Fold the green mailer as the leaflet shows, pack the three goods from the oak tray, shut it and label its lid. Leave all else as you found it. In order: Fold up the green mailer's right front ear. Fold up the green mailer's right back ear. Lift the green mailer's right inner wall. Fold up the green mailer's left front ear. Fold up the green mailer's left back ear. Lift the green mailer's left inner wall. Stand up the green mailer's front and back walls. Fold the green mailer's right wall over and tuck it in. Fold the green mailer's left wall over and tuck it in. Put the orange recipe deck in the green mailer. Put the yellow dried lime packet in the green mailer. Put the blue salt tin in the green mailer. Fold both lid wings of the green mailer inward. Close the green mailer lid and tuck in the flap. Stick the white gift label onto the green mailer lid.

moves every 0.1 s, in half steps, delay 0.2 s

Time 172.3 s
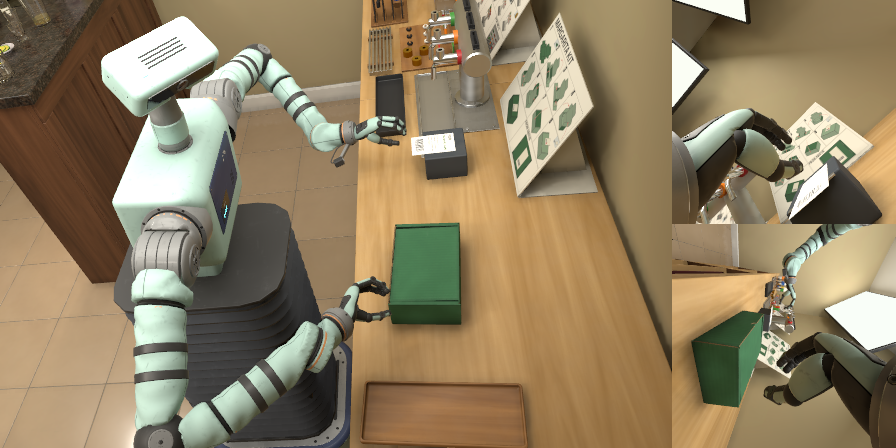C545 R480744430581554523494469595030t512518605i518561606m504561605e388722356 L497750565586551492449586505026t513480604i518442605m503441605e406708616

L497532518
L497508505500498500500
hold
hold
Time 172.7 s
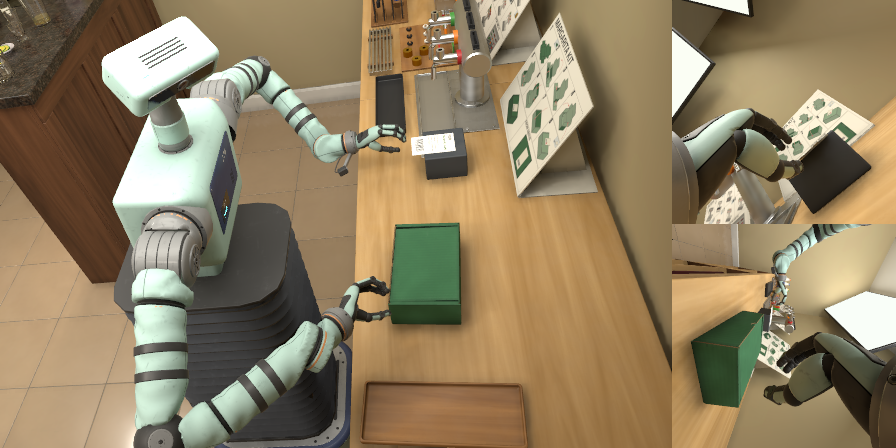C545 R480744430581554523494469595030t512518605i518561606m504561605e388722356 L497759570587550495450587503026t513480604i518442605m503441605e405714614

hold
hold
L499496498
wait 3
L516506497t500495500i500505500m500505500
L534512494
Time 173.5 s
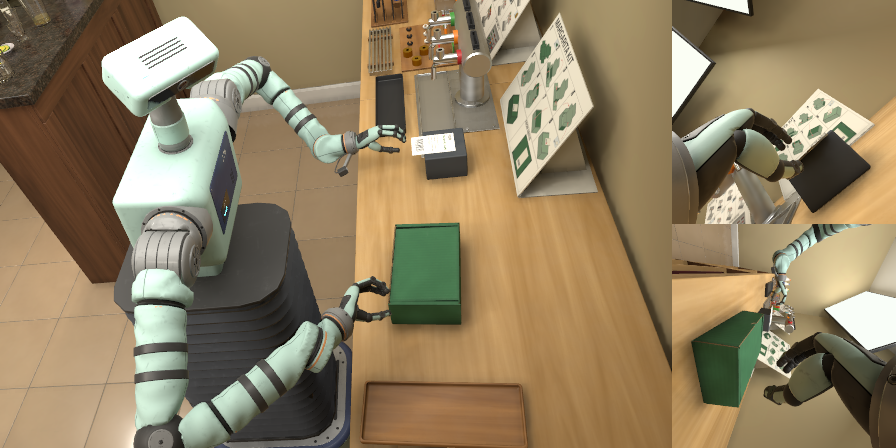C545 R480744430581554523494469595030t512518605i518561606m504561605e388722356 L497758569586550495450587502026t513480604i518442605m503441605e405714614

L539512495t500495500i500505500m500505500
L533508498t500496500i500505500m500505500
L524502500t500496500i500505500m500505500
L516496500t500496500i500505500m500505500e516498497
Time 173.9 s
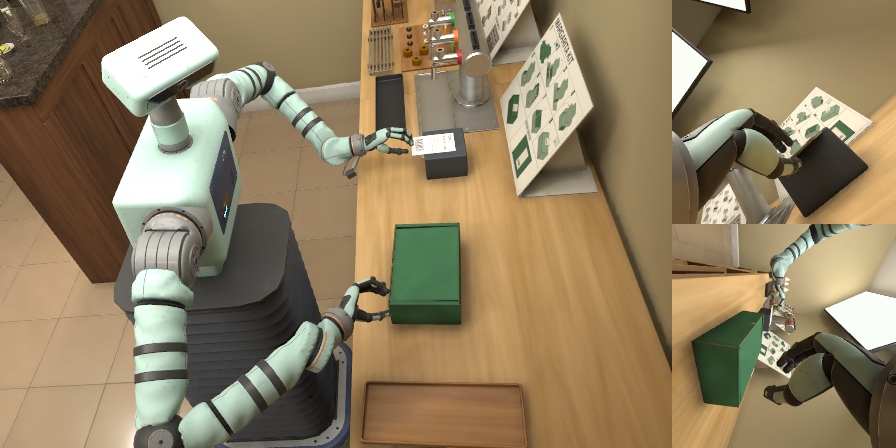C545 R480744430581554523494469595030t512518605i518561606m504561605e388722356 L505762568587550495450587502014t513475605i518447605m503447605e409719611

L507496499t500496500i500505500m500505500
L503496500t500495500i500505500m500505500
Lt500495500i500506500m500506500
Lt500495500i500501500m500500499
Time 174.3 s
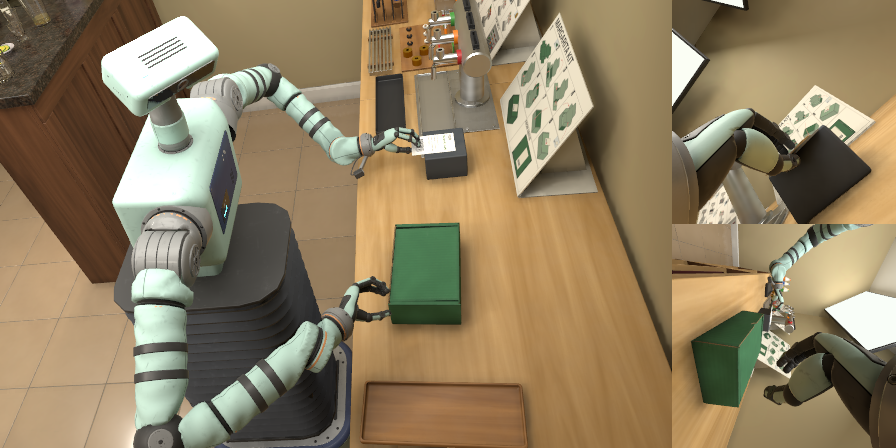C545 R480744430581554523494469595030t512518605i518561606m504561605e388722356 L508761568587550495450587502004t513470605i518453606m503453606e411719611

Li500500499
L500496500t500494498i500506498m500504498
L500490500t501489495i499509496m500506498
L500484500t501486494i499511495m501507498
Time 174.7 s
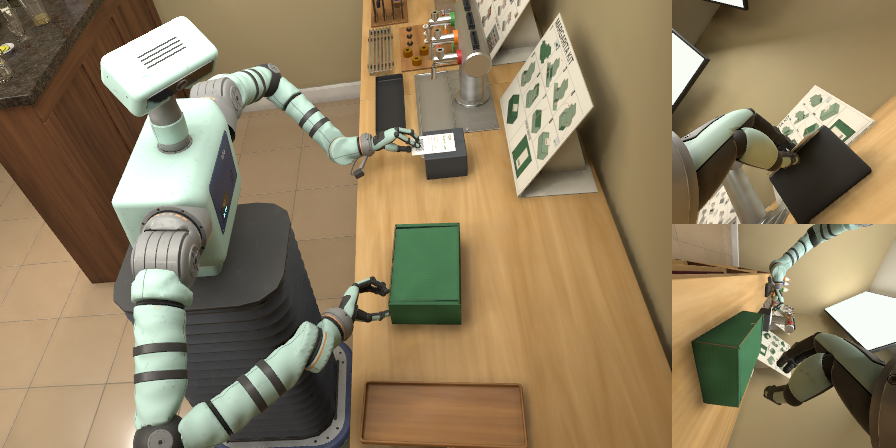C545 R480744430581554523494469595030t512518605i518561606m504561605e388722356 L507761568587550495450587502001t513468605i518455606m503454605e411719611

L497474500
L497462500m500503499
L496450501t502486495i499507497
L496440501t502487495i500505497
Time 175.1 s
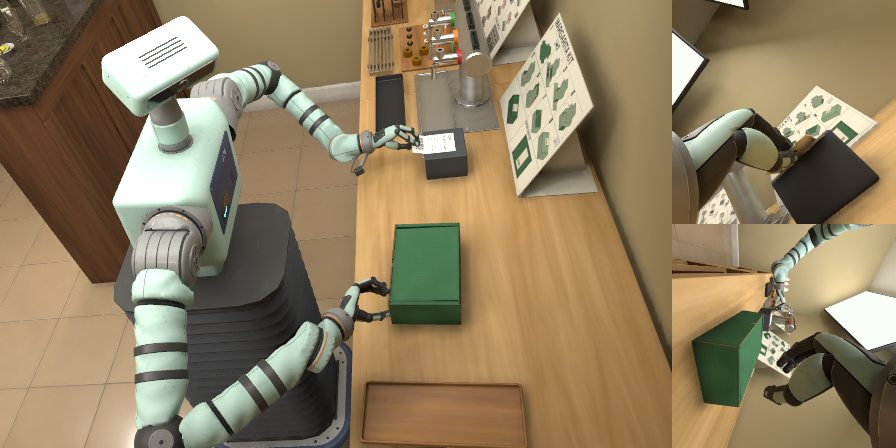C545 R480744430581554523494469595030t512518605i518561606m504561605e388722356 L508757568586550496450586502000t513467604i517459605m504458605e411715612

L497434500e502454514
L497432500e502450514
L497436500e502452511
L496444498
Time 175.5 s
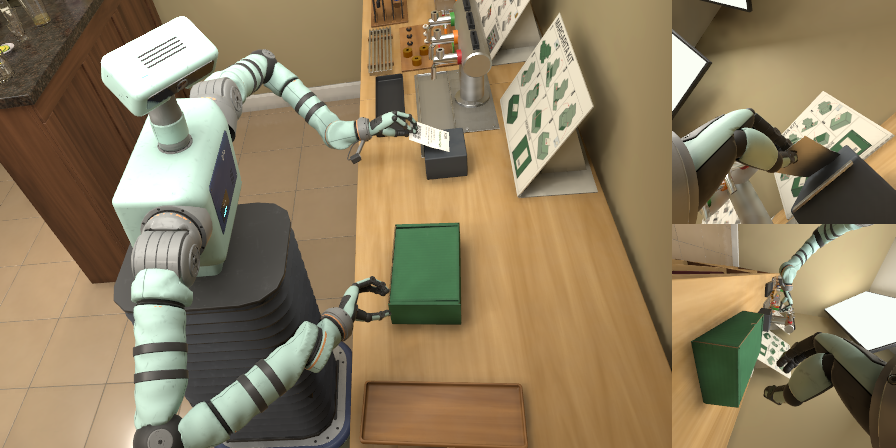C545 R480744430581554523494469595030t512518605i518561606m504561605e388722356 L507744568586550496450586502000t512467604i518460605m503457605e411705616

L497458500
L497476500
L497486500
hold
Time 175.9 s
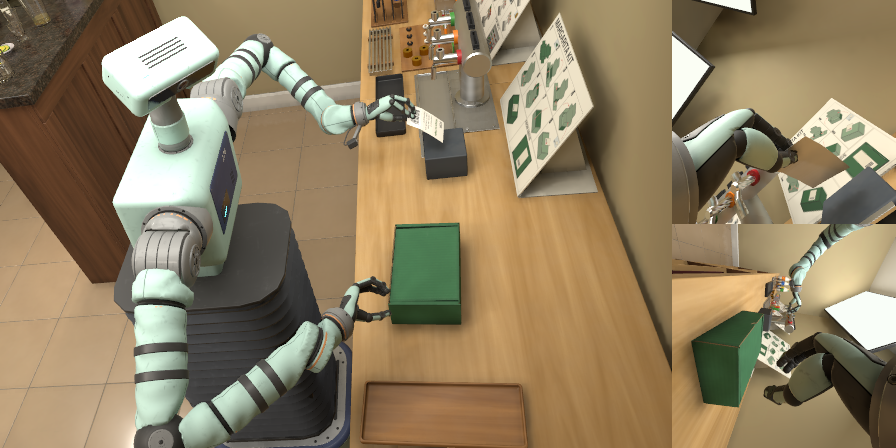C545 R480744430581554523494469595030t512518605i518561606m504561605e388722356 L507734568586550496450586502000t512467604i518460605m503457605e410698617

L500498500
hold
R500496500500502503500 L498498494
R514494507497508518500 L492496467
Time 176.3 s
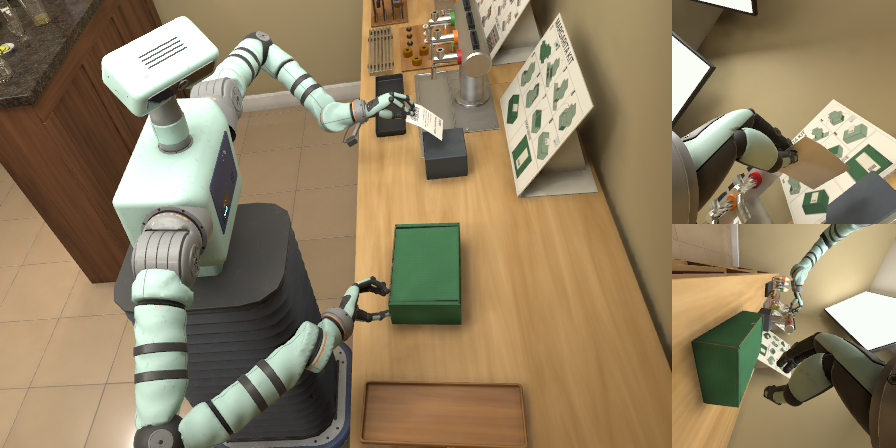C545 R480744430581554523494469595030t512518605i518561606m504561605e388722356 L507734568586550495450587502000t512467604i518460605m503457605e410698617

R530492511495514534500 L489496435499500498500
R543490510493520543500 L486496406496500498500
R546488510494524548500 L484496384495500497500e539592460
R546486510494524548500 L483494377e548598445
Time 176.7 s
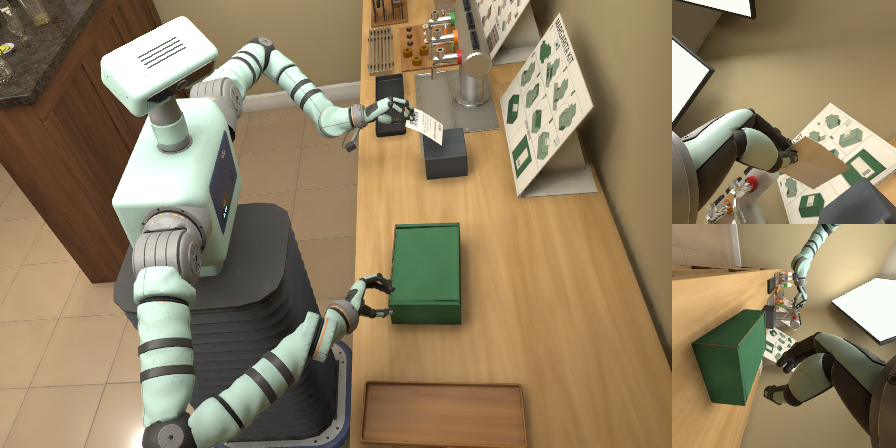C545 R486744431568572513509473596030t512518605i518561606m504561605e401717355 L505734555587549495451587501000t512467604i518460605m503457605e413709614

R547488512493522549500 L481494375497500497500e548600431
R546490513493522549500 L478496375495500497500e549596417
R546490513493524549500 L480496377495500497500e546590404
R546488513494524548500 L481496375e542580394
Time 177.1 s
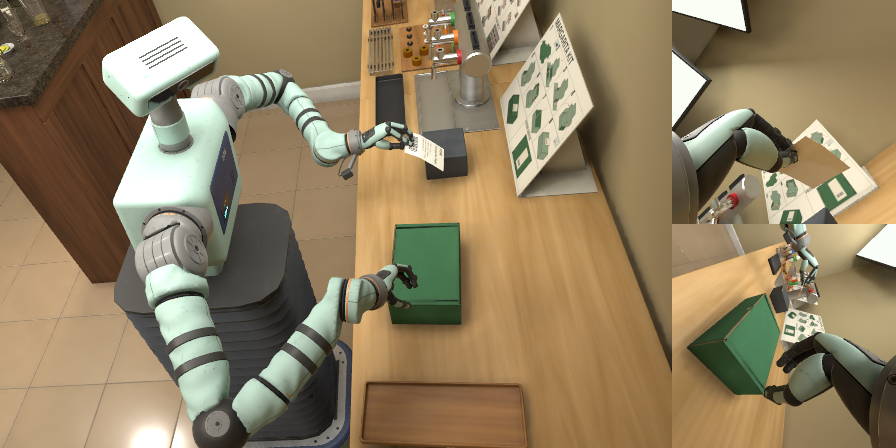C545 R495743433543590500531485594030t512518605i517561606m504561605e423714360 L502733531588548495452588498000t512467604i518460605m503457605e424731599

R546488510493522546500 L481496375496500498500t503487495e539568386
R543490510493520543500 L480496377495500497500e533556383
R538492510495518537500 L481496378e526544381
R519494507497510521500 L485502386496502498500e519530388
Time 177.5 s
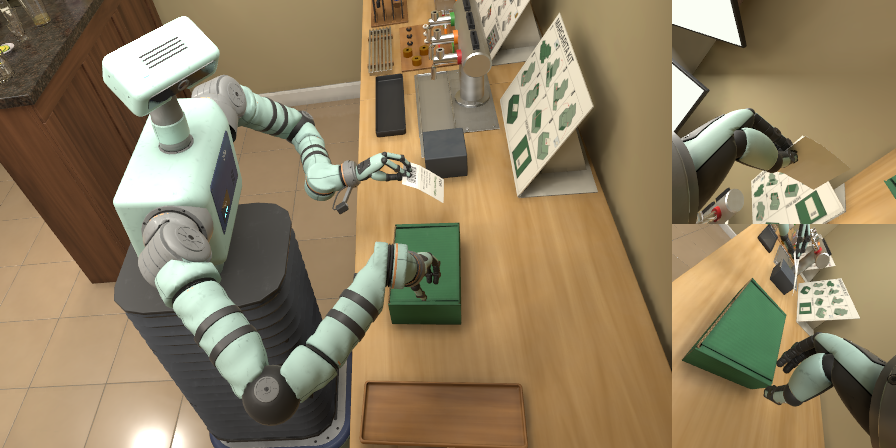C545 R505742435507599490549505587030t512518605i517561606m504561605e442706369 L499733503589546495454589495000t513467604i518460605m503457605e433747573

L490510394495502497500e512518399
L495518406e509510410
R497496500499500498500 L497524418497500500500e505506421
L500526428496500498500e503500431
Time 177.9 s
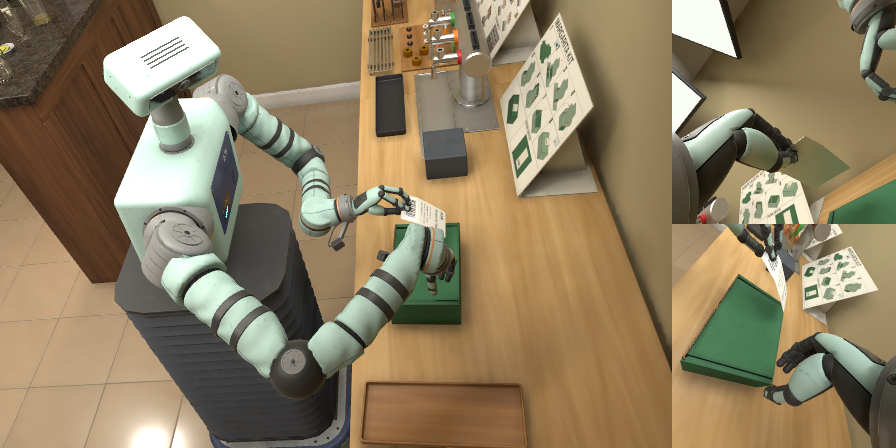C545 R508742436492599489553514584030t512518605i517561606m504561605e446704373 L496734478590544493456589493000t513467604i518460605m503457605e435752549

L501522441
L501512467
hold
hold
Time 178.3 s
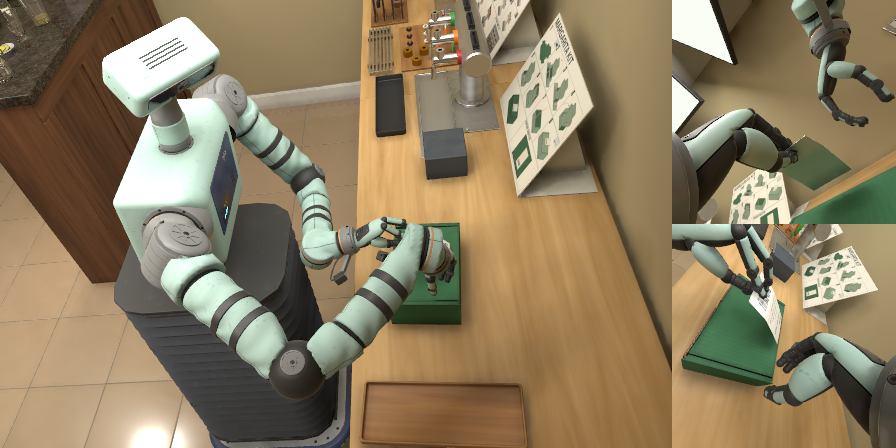C545 R508742436492599488553514583030t512518605i517561606m504561605e447704373 L497740463590542493457590491000t513467604i518460605m503457605e435752537

L498498504
hold
Lt503486494
hold
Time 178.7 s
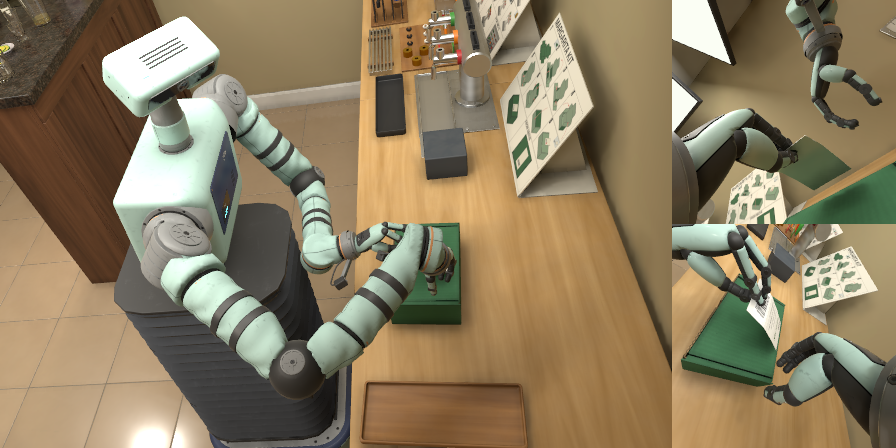C545 R508742436493599488553514583030t512518605i517561606m504561605e447704373 L497740462590543493457590491000t513467604i518460605m503457605e435752537

L498498504
hold
hold
hold
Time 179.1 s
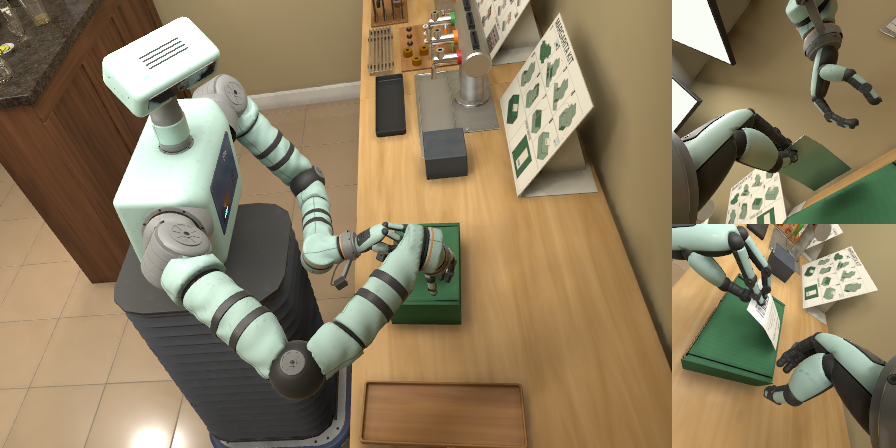C545 R508742436493599488553514583030t512518605i517561606m504561605e447704373 L497740462590543493457590491000t513467604i518459605m503457605e435752537

L500510500500502500500
R498498507 L503522500
R502506533 L501524502502502499500
R507514563 L497520503
R510520581 L490522504
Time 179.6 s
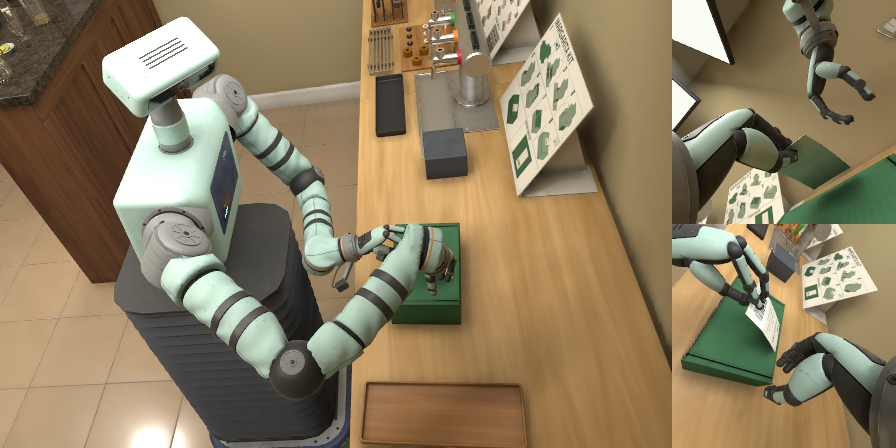C545 R508742437492599488553514583030t512518605i517561606m504561605e448705375 L497744462590543492457590492000t513466604i518459605m503457605e435753538

R509526586 L483528505
R504538565 L480528504
R502548538 L481528503
R499544517 L486528502e493504501
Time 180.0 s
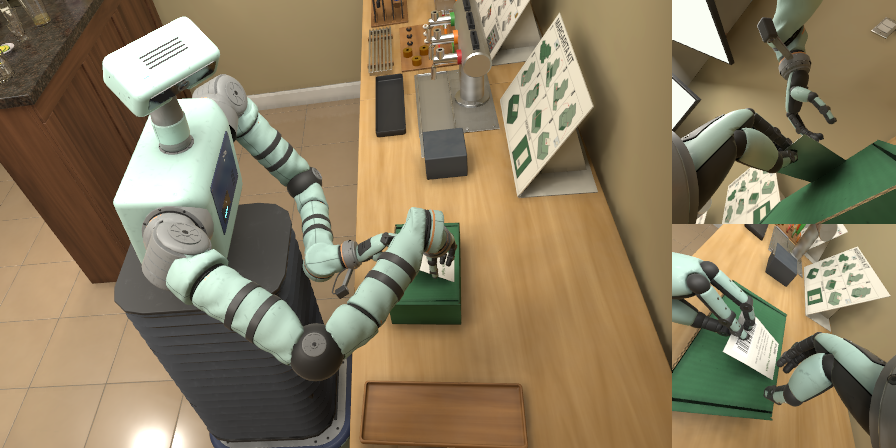C545 R511750455492599488553514583030t512518605i517561606m504561605e455709386 L494751463590542492457590492000t513466604i518459605m503457605e432754538

R498536504 L489526502e496502501
R498528501 L493514501
R498520501 L497504503
R497514500
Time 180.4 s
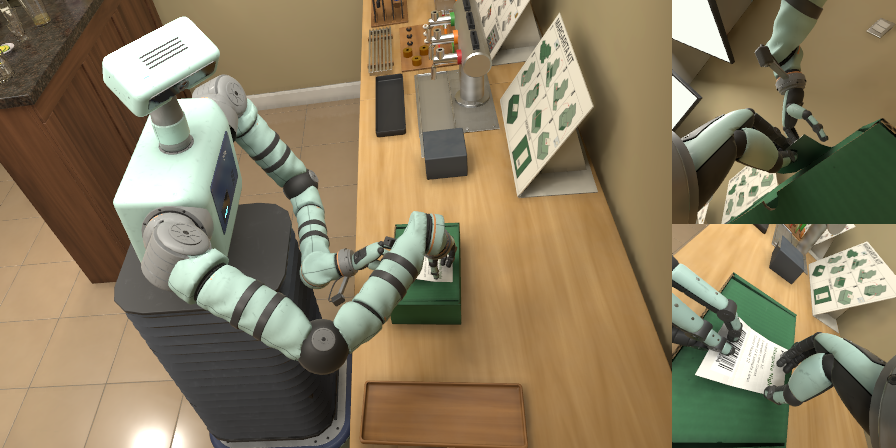C545 R511758457493599489553514583029t512518605i517559605m504561605e454714388 L492756463590542492457590492000t513466604i518459605m503457605e430755539

Li498507497m501504498
R496512498i501503501
Ri501504501m500502501
L498496501t502490497i500504499m500503499
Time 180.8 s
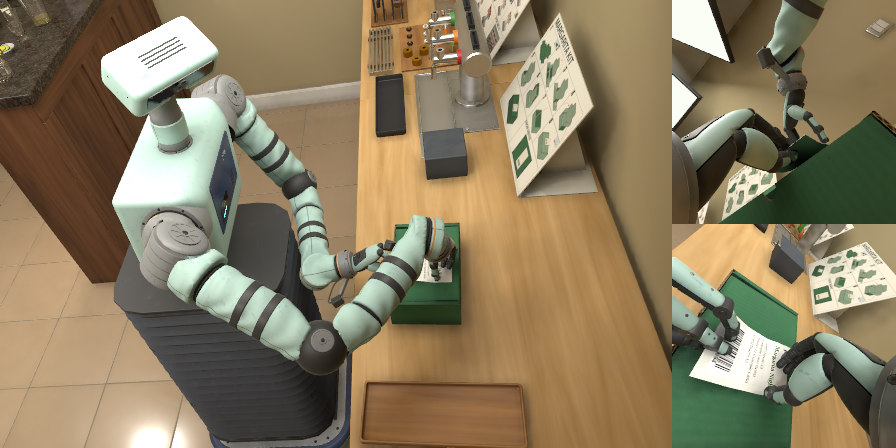C545 R511758458493599489554513584028t512518605i517558605m503559604e454715389 L492757463590542492457590492000t513466604i517459605m504456605e430755539

Ri501505501 L500494500t501496499i500501500m500501500
Rm500503502 L501490502t500501500i500499500m500499500
Ri501506501 L501488502i500499501m500499500
L500488500t500502500i500498501m500498500
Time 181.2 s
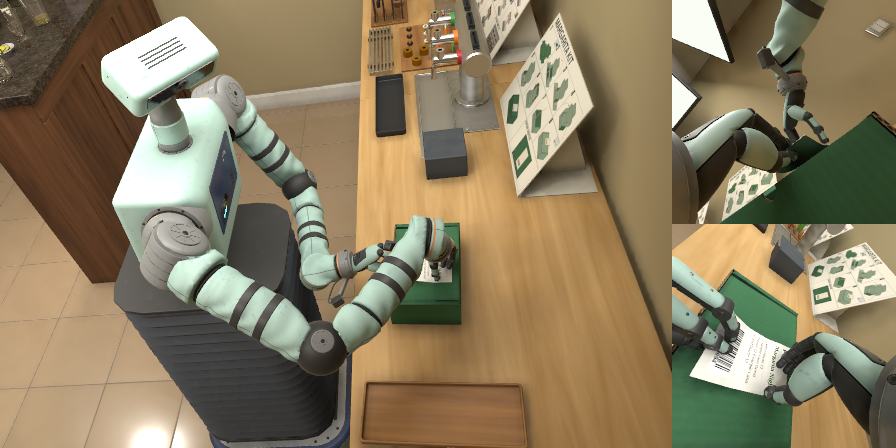C545 R511758458494599489554512584028t512518605i517558605m504559604e454715389 L492756463590542492457590492000t513467604i517458605m504456606e430755539

Ri501507502 L491488502t500502500i500497501m500497500
Rm500504502 L480486504t500506500i500493501m500493500
Ri501508502 L464484505t500512500i500486501m500489500
Ri501509502 L453486507501502502500t500513499i500486500m500489500
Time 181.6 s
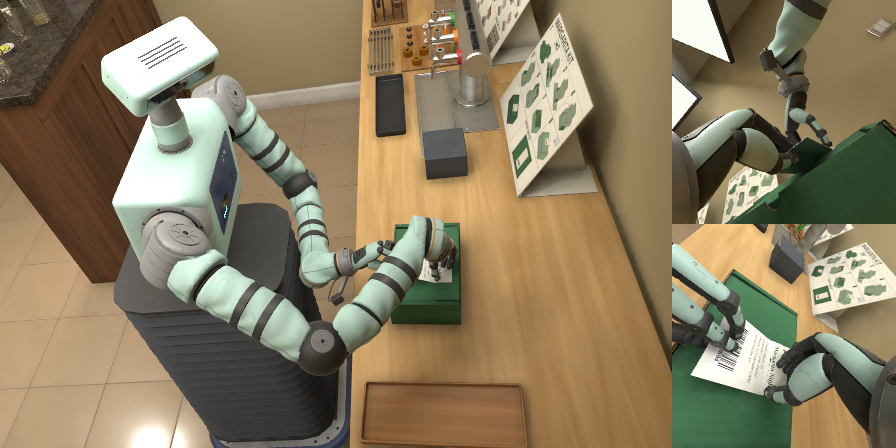C545 R511758458494599489553512584028t512518605i518558605m504559604e454715388 L492754463590543492457590492004t513472605i517456606m504453605e429755539

Ri501510501m499505502 L447494509502506506500t500511498i500488499
Ri500511501 L448502508504514507500t500507498i501495498e492504533
Rm500505502 L464512508506522510500
Ri500510501 L480520507510526515500t500501500
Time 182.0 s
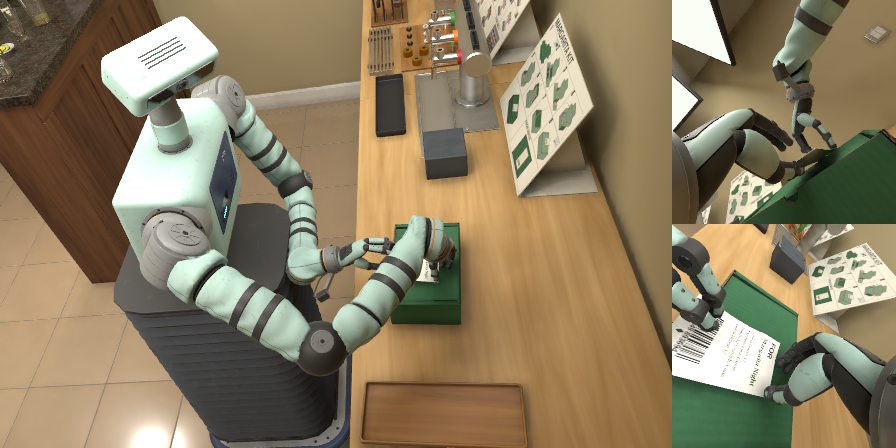C545 R511758458494599489553512584029t512518605i518559605m503560605e454715388 L482753464589545489454589495031t513486604i517442606m504442605e426757544

L485522508512528516500t500499500
L485524508512530516500t499499501
Ri499510501 L488524508510530515500t499499501
Ri499510501 L495526507510530515500t500498501e540470545
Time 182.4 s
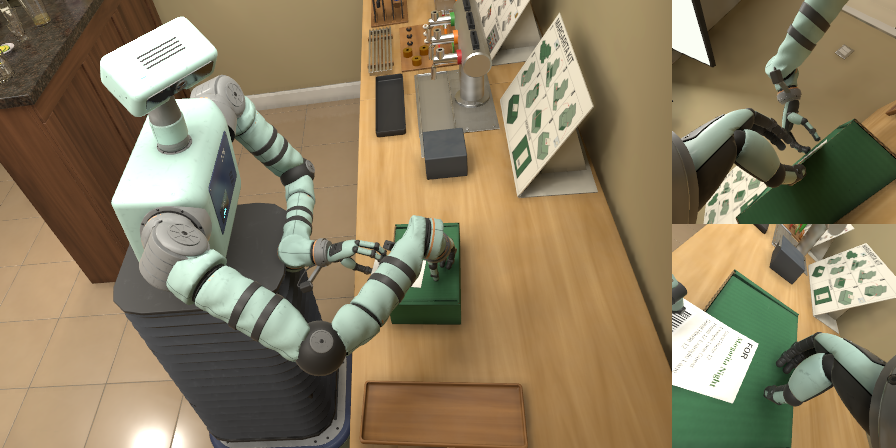C545 R511758458494599489553512584029t512518605i518560605m503560605e454715388 L476759465578557474445582515032t513487603i518442605m504441605e430754555

L500528506512530516500t500498500e544464541
L502528506512528516500t500498500e541462538
Ri499511501 L504528505512528516500t500498500e540458534
Ri499510501 L505526503509526516500t500496500i500501500m500501500e541458528
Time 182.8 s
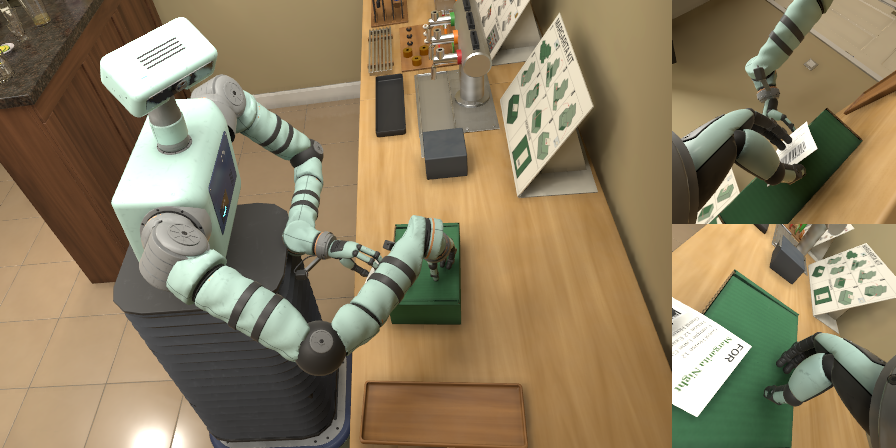C545 R511758458494599489553512584030t512518605i518561605m503560605e454715388 L475766466564568463441573534030t513485604i518442605m504441605e439747565

Rm500506502 L513518502506516510500t501485497i499509498m500505498
R495510497i500508501 L521510500503508503500t502475493i499516496m500509497
R479510500 L516502500t502478492i499514495
R463512503 L506498500500500500500t500488496i500507498m500505499
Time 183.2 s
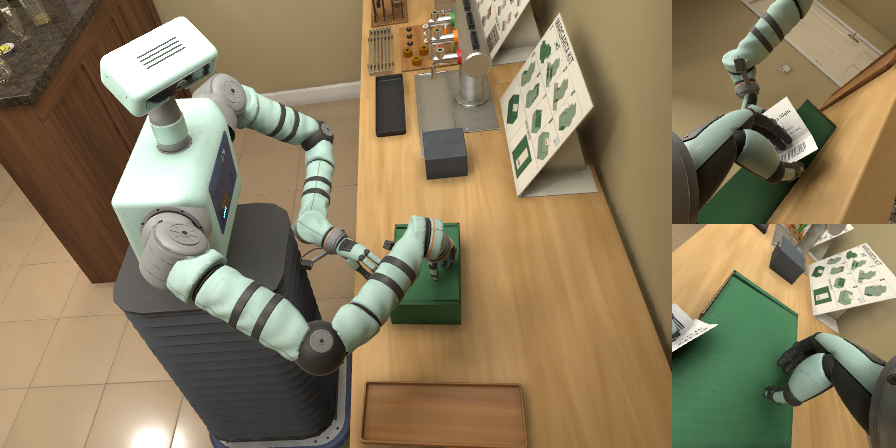C545 R511758457494599489553512584031t512518605i517563605m503561605e454715388 L477771466553574459441567546011t514472602i517450603m504447603e445741568

R453512507i501504501 Lt498497500i500499502m500503501
R450512507i501501501 Lt498501501i500495503m500501501
R450512507i501498501m501501501 Lt499503501i500494502
R451512505i501495500m501500501 L503498500t499505501i500495501m500499500
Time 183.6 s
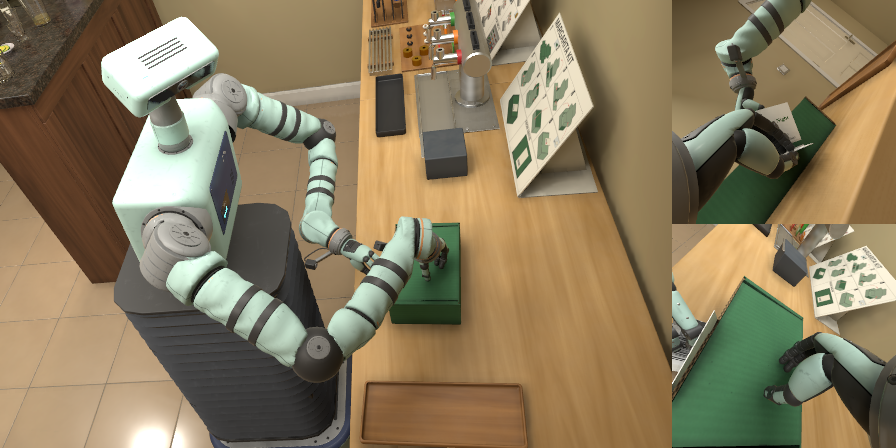C545 R504758458494599490554512583036t512518605i516569606m503564606e451716384 L477771466553574459442567546004t515469602i517455603m504449604e445740568

R450512504i502493500m501499500 Lt499506502i500496501m500498501
R450510504i502492499m500498500 Lt499506502i500497501
R450510504i502493499m500498500 Lt499503501i500499501m499499501
R454508503i502494499
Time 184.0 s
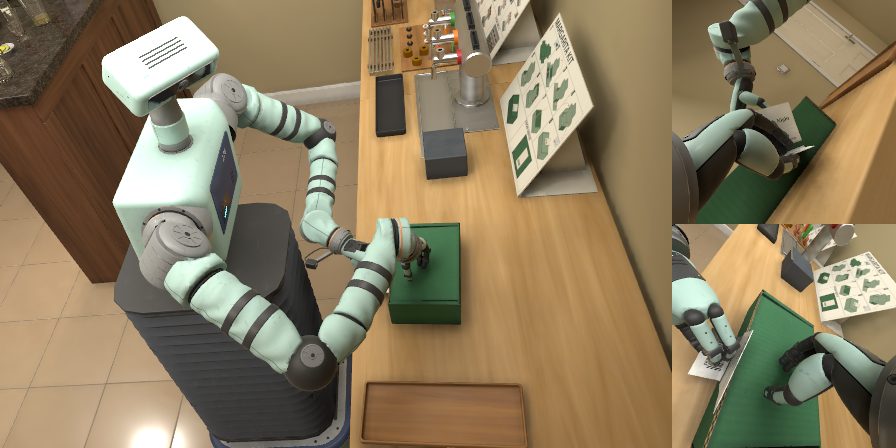C545 R493758460494599489554512583033t512518605i517564606m504563606e448716381 L478771466553574459442567546013t513475604i517449604m504450604e445740568

R470506502e493510498
Lm500499501
Ri499501500 L501498502
Ri499502500m501501501
